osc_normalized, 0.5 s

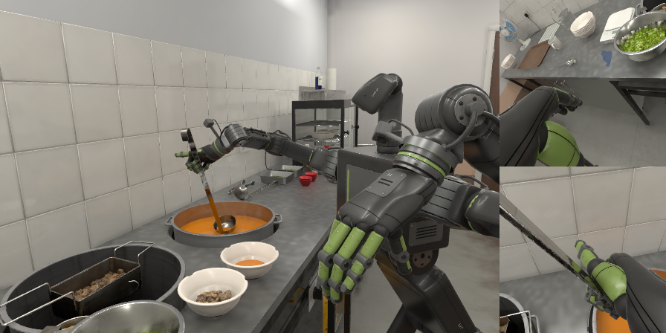R 532 -400 267, 65 16 -75, 29 -96 5, 0, tips 62 98 79, 22 35 63, 5 36 69, -11 37 75, -30 42 45. L 411 433 289, 0 0 -100, -100 0 0, 96, tips 15 12 123, 21 -106 124, 4 -106 125, -13 -107 122, -28 -104 102. Camera 667 768 510, -29 -94 -19, -95 31 -3

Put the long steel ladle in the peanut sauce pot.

[0.028, 0.044, -0.606, -0.004, 0.003, -0.012, 1.00, 0.000, 0.000, 0.000, 0.000, 0.000, 0.000, 0.000, 0.000, 0.000, 0.000, 0.000, 0.000, 0.000, 0.000, 0.000, 0.001, 0.002, -0.001, 0.000, 0.000, 0.000, -1.00, 0.000, 0.000, 0.000, 0.000, 0.000, 0.000, 0.000, 0.000, 0.000, 0.000, 0.000, 0.000, 0.000, 0.000, 0.000]
